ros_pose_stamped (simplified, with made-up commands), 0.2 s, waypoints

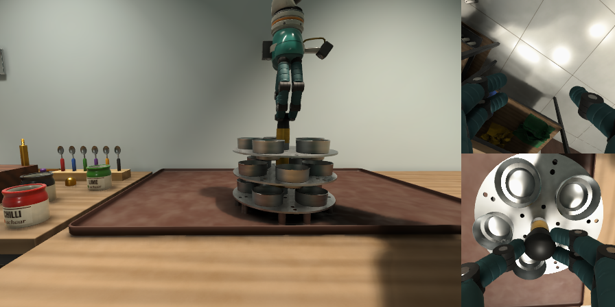R 374 -441 190, 1 1 -100, -68 74 0, 25, tips 0 -21 145, 12 20 146, -12 22 147. L 456 357 176, 0 0 -100, 24 97 0, 66, tips 0 42 145, 12 -41 147, -12 -40 147. Base. Head -46 7. Camera 158 -66 159, 69 -71 -12, -72 -70 0
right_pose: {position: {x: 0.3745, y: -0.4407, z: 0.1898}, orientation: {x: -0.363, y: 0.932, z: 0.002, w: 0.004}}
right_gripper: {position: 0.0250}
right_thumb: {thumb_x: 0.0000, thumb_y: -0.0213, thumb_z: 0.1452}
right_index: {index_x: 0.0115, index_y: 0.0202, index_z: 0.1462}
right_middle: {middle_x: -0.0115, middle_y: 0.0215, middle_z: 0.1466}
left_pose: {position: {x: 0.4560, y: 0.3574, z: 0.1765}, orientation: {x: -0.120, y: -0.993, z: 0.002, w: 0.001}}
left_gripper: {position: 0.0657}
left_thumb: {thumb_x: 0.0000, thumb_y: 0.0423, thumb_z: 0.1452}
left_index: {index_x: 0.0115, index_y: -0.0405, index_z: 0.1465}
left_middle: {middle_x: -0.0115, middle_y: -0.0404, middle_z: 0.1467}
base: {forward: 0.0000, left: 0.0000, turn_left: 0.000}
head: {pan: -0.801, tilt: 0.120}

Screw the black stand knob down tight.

right_pose: {position: {x: 0.3752, y: -0.4401, z: 0.1898}, orientation: {x: -0.359, y: 0.933, z: 0.002, w: 0.004}}
right_gripper: {position: 0.0105}
right_thumb: {thumb_x: 0.0000, thumb_y: -0.0173, thumb_z: 0.1442}
right_index: {index_x: 0.0115, index_y: 0.0167, index_z: 0.1457}
right_middle: {middle_x: -0.0115, middle_y: 0.0180, middle_z: 0.1461}
left_pose: {position: {x: 0.4559, y: 0.3572, z: 0.1764}, orientation: {x: -0.120, y: -0.993, z: 0.002, w: 0.001}}
left_gripper: {position: 0.0668}
left_thumb: {thumb_x: 0.0000, thumb_y: 0.0425, thumb_z: 0.1451}
left_index: {index_x: 0.0115, index_y: -0.0404, index_z: 0.1464}
left_middle: {middle_x: -0.0115, middle_y: -0.0408, middle_z: 0.1467}
base: {forward: 0.0000, left: -0.0001, turn_left: 0.000}
head: {pan: -0.798, tilt: 0.120}
